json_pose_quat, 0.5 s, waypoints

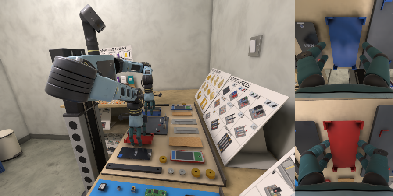R 310 -168 29, 0 0 -100, 1 100 0, 63, tips 19 -40 131, 19 40 131, -19 40 131, -19 -40 131. L 311 160 41, 0 0 -100, -1 -100 0, 85, tips 19 51 131, 19 -51 131, -19 -51 131, -19 51 131. Base. Camera 494 -720 410, -21 93 -29, 98 19 -9
{"right": {"position": [0.310, -0.168, 0.029], "rotation": [0.000, -0.005, -1.000, -0.001], "gripper": 0.063, "thumb": [0.019, -0.040, 0.131], "index": [0.019, 0.040, 0.131], "middle": [-0.019, 0.040, 0.131], "ring": [-0.019, -0.040, 0.131]}, "left": {"position": [0.311, 0.160, 0.041], "rotation": [0.001, -1.000, 0.003, 0.001], "gripper": 0.085, "thumb": [0.019, 0.051, 0.131], "index": [0.019, -0.051, 0.131], "middle": [-0.019, -0.051, 0.131], "ring": [-0.019, 0.051, 0.131]}, "base": [0.000, 0.000, 0.000]}

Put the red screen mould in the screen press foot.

{"right": {"position": [0.319, -0.115, 0.049], "rotation": [0.001, -0.004, -1.000, -0.001], "gripper": 0.049, "thumb": [0.019, -0.037, 0.131], "index": [0.019, 0.033, 0.131], "middle": [-0.019, 0.033, 0.131], "ring": [-0.019, -0.033, 0.131]}, "left": {"position": [0.311, 0.161, 0.026], "rotation": [0.000, -1.000, 0.003, 0.000], "gripper": 0.086, "index": [0.019, -0.052, 0.131], "middle": [-0.019, -0.052, 0.131]}}
